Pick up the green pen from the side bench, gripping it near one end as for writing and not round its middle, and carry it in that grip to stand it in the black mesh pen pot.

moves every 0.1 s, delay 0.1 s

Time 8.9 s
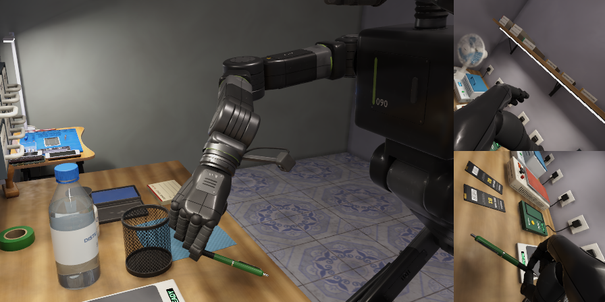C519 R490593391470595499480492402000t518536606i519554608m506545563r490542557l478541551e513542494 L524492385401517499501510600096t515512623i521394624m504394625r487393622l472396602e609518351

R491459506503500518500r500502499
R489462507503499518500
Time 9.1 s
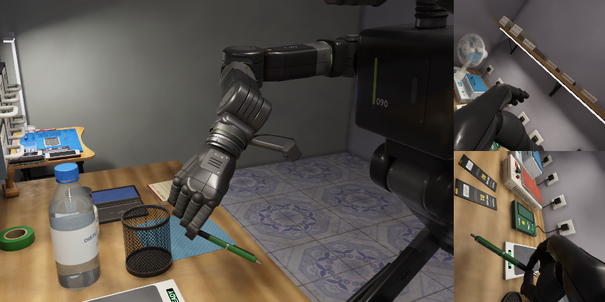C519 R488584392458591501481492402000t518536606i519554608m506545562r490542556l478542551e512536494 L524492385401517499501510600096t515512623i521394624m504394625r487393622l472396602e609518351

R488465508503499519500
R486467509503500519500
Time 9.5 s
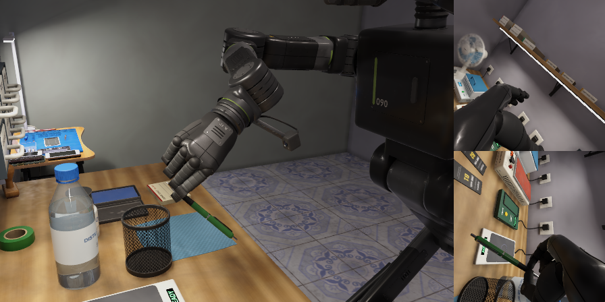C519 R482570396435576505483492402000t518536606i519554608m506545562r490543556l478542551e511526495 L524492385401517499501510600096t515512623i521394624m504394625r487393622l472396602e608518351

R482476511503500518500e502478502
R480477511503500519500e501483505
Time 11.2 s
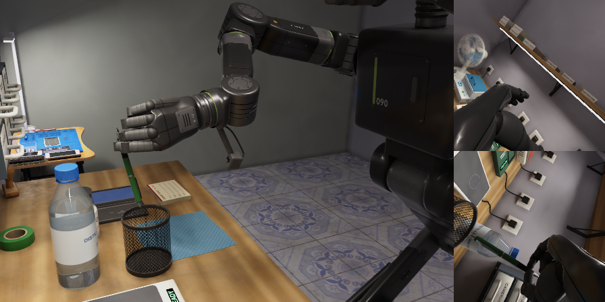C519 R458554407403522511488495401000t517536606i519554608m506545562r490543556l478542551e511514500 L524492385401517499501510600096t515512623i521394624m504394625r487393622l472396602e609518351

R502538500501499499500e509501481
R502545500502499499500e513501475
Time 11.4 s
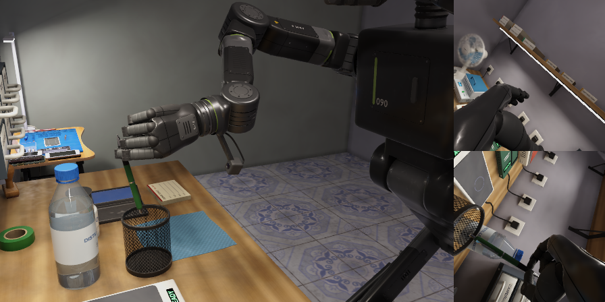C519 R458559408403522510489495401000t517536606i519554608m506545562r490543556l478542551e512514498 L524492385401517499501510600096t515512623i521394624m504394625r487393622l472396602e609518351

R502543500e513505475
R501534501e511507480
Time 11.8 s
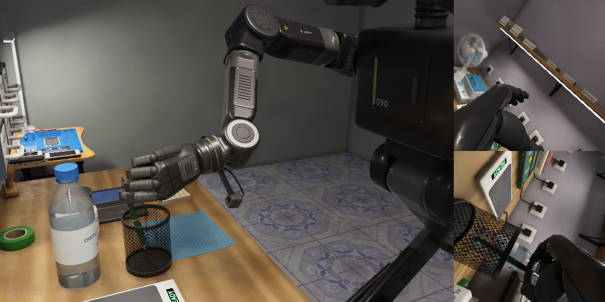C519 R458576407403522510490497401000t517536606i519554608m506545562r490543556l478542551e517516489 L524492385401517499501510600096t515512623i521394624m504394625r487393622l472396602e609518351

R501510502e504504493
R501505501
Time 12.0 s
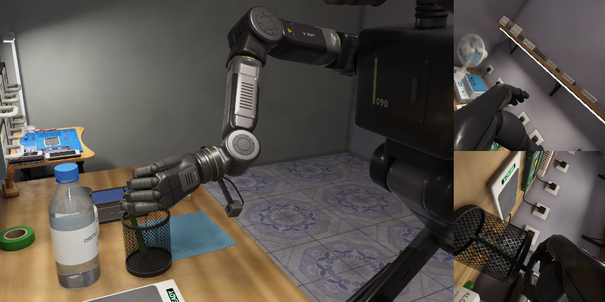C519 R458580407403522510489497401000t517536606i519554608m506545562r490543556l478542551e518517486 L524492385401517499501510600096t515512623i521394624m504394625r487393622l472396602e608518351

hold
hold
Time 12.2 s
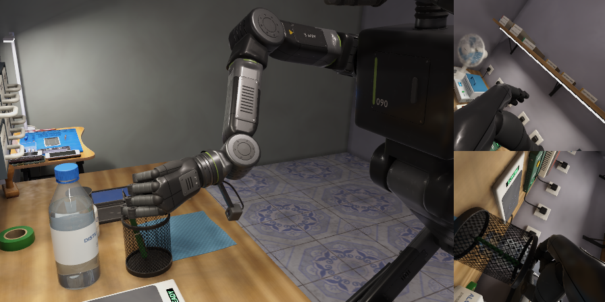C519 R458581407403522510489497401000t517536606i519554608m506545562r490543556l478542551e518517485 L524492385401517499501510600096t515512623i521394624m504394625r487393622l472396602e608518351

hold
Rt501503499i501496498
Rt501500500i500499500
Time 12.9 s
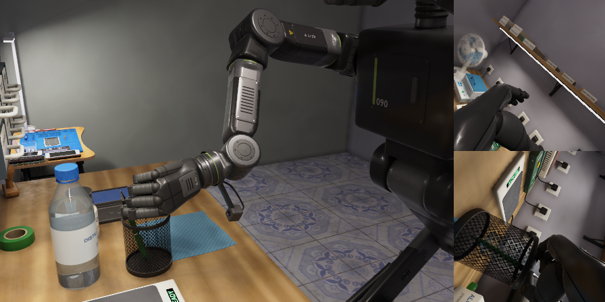C519 R458582407403523510489497401001t517534606i519555608m506545562r490543556l478542551e518518485 L524492385401517499501510600096t515512623i521394624m504394625r487393622l472396602e608518351

Rt500491501i499511499m500499505r500499502
Rt500493501i499510500m500499506r500498506l501498505
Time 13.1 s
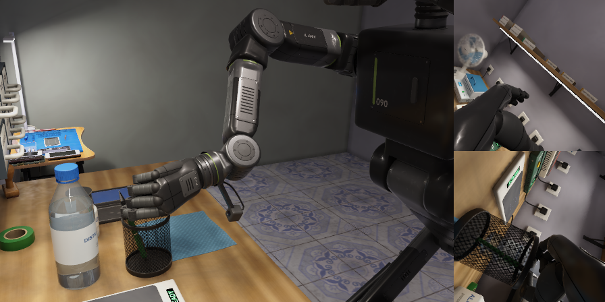C519 R458582407403523510489497401004t517532606i519557608m506545563r490543556l478542551e518518485 L524492385401517499501510600096t515512623i521394624m504394625r487393622l472396602e608518351

Rt500497500m500500506r500499504l501499504
Rm500500506r500498507l501499506
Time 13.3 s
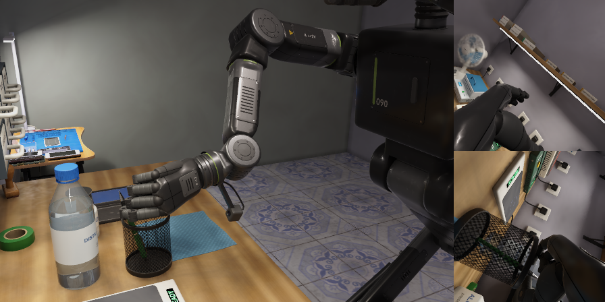C519 R458582407403522510489497401013t517526607i518565608m506544567r490542558l478541552e518518485 L524492385401517499501510600096t515512623i521394624m504394625r487393622l472396602e608518351

R502497501m500500505r500499505
R505493502l500499504
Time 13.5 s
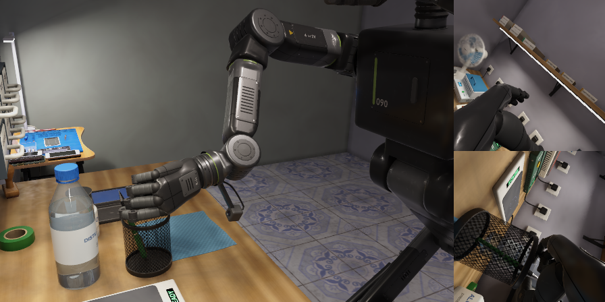C519 R458582407403522510489497401015t517526606i518567608m506544570r490541562l479540556e518518485 L524492385401517499501510600096t515512623i521394624m504394625r487393622l472396602e608518351

R509487502m500500502r500500502l500500502e497494507
R514480503l500500501e494492512
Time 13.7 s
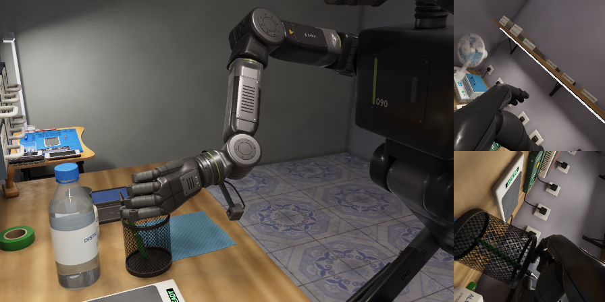C519 R459581407403522510489497401014t517527606i518567608m506544573r490540565l479539559e519517486 L524492385401517499501510600096t515512623i521394624m504394625r487393622l472396602e608518351

R518472506e492488518
R523465509e490487522
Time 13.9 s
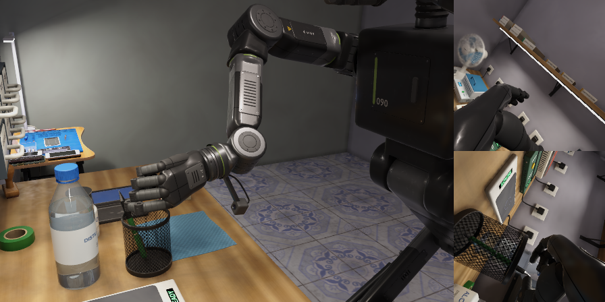C519 R462577408403523510489497401014t517527606i518567608m506544574r490540566l479539560e517515488 L524492385401517499501510600096t515512623i521394624m504394625r487393622l472396602e609518351

R526460512e494479521
R527460515
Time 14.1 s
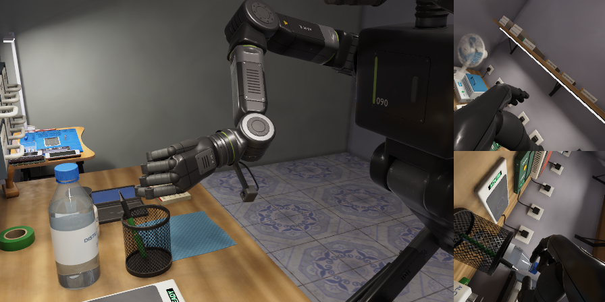C519 R466570409403523510490497401014t517527606i518567608m506544574r490540566l479539560e515512493 L524492385401517499501510600096t515512623i521394624m504394625r487393622l472396602e609518351

R523462515
R518473513
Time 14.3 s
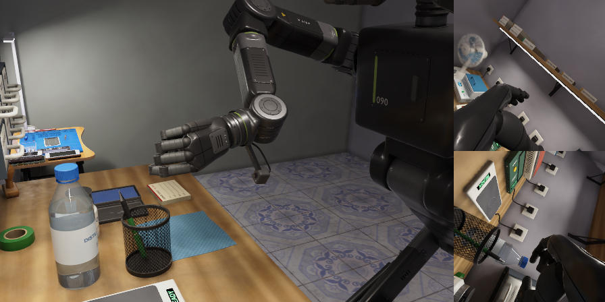C519 R472562412403522509490497401014t517527606i518567608m506544574r490540566l479539560e515506497 L524491385401517499501510600096t515512623i521394624m504394625r487393622l472396602e609517351

R511482509
hold
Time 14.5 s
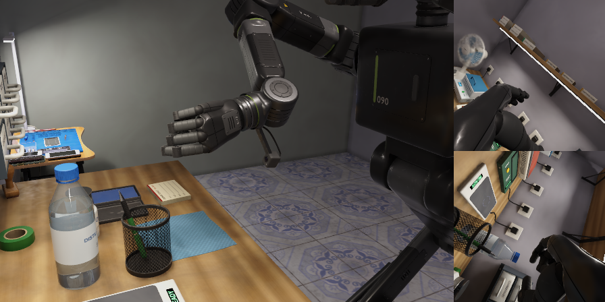C519 R476556414403522509490497401014t517527606i518567608m506544574r490540566l479539560e516501499 L524492385401517499501510600096t515512623i521394624m504394625r487393622l472396602e609517351

hold
hold
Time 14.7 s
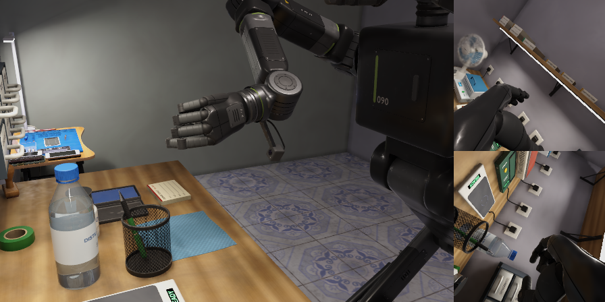C519 R477554415403522509490497401014t517527606i518567608m506544574r490540566l479539560e516499500 L524492385401517499501510600096t515512623i521394624m504394625r487393622l472396602e609517351

hold
R501498502
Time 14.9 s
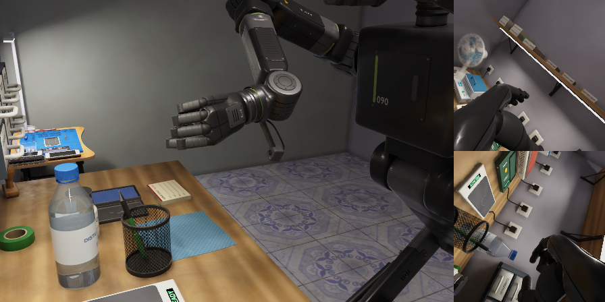C519 R477554415403522510489497401014t517527606i518567608m506544574r490540566l479539560e516499500 L524492385401517499501510600096t515512623i521394624m504394625r487393622l472396602e609517351

hold
hold
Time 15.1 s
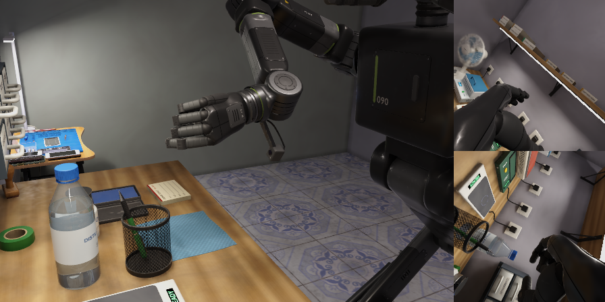C519 R477554415403522510489497401014t517527606i518567608m506544574r490540566l479539560e517499500 L524492385401517499501510600096t515512623i521394624m504394625r487393622l472396602e609517351

hold
hold
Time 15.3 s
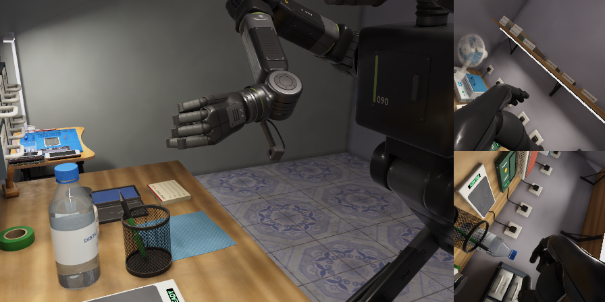C519 R477554415403522510489497401014t517527606i518567608m506544574r490540566l479539560e516499500 L524492385401517499501510600096t515512623i521394624m504394625r487393622l472396602e609517351

hold
hold
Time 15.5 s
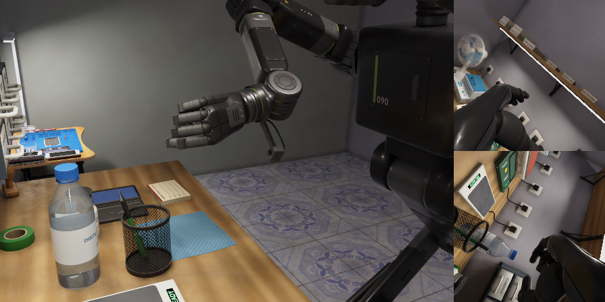C519 R477554415403522510489497401014t517527606i518567608m506544574r490540566l479539560e516499500 L524492385401517499501510600096t515512623i521394624m504394625r487393622l472396602e609517351

hold
hold
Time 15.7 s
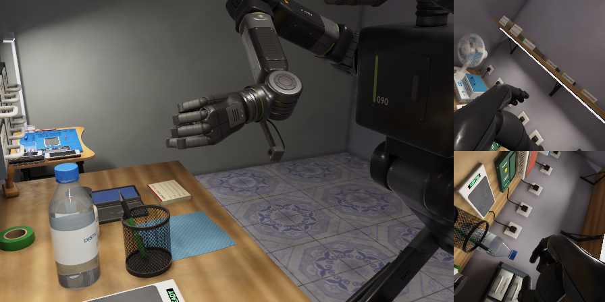C519 R477554415403522510489497401014t517527606i518567608m506544574r490540566l479539560e516499500 L524492385401517499501510600096t515512623i521394624m504394625r487393622l472396602e609517351

done
